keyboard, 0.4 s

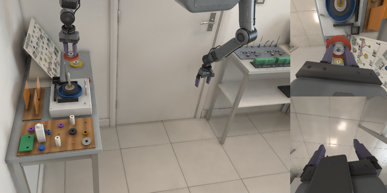R 515 1107 1644, 0 100 0, 87 0 49, 94. L -347 748 1321, 0 100 0, -100 0 4, 34. Base. Camera 1777, 5 61 79, 100 -8 0

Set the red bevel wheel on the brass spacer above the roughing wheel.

L> d11 r2 s104 x34
